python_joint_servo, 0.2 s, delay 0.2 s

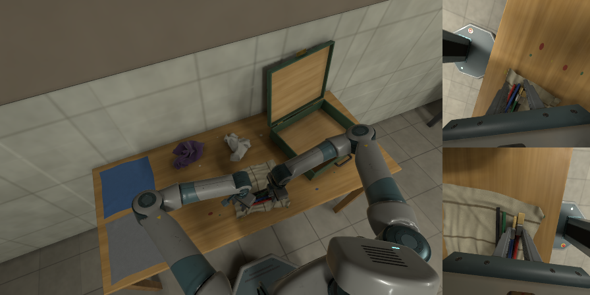R joints 80 33 -108 121 69 -75 6, 463 -127 21, 0 0 -100, -100 7 0, 29. L joints 83 25 -100 121 78 -82 37, 463 60 92, 0 0 -100, 87 50 0, 41. Torso joints 742. Base. Camera 139 231 1168, 52 -16 -84, -36 -93 -4
right.servo_j([1.395, 0.581, -1.885, 2.116, 1.213, -1.310, 0.110])
right.gripper.move(0.029)
left.servo_j([1.456, 0.441, -1.745, 2.109, 1.366, -1.439, 0.643])
left.gripper.move(0.041)
torso.move(0.742)
base.move(0.000, 0.000, 0.000)

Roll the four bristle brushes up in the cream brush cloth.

right.servo_j([1.386, 0.582, -1.889, 2.111, 1.200, -1.305, 0.109])
right.gripper.move(0.023)
left.servo_j([1.456, 0.442, -1.745, 2.109, 1.367, -1.439, 0.641])
